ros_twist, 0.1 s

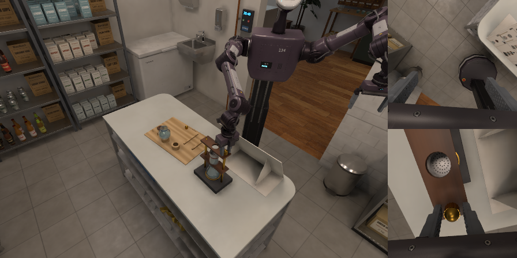R 657 -190 285, 0 0 -100, -67 74 0, 33. L 482 395 534, 0 0 -100, 0 -100 0, 110. Base. Camera 1441 -170 1087, -74 -18 -65, -23 97 0

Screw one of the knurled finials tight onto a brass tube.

right_twist: {linear: {x: 0.000, y: 0.000, z: 0.000}, angular: {x: -0.01, y: 0.00, z: 1.99}}
right_gripper: {position: 0.033}
left_twist: {linear: {x: 0.000, y: 0.000, z: 0.000}, angular: {x: 0.00, y: 0.00, z: 0.00}}
left_gripper: {position: 0.110}
cmd_vel: {linear: {x: 0.000, y: 0.000}, angular: {z: 0.00}}
